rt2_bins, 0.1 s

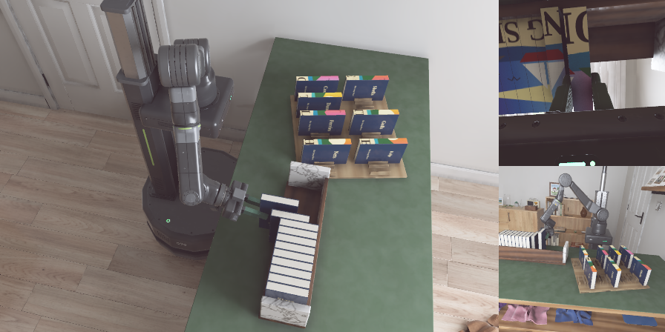R 412 -446 116, 96 1 -29, -1 100 0, 24. Base. Camera 531 -1148 1281, -14 59 -80, 97 23 0

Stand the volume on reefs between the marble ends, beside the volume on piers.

0 128 128 128 128 128 128 255 128 128 128
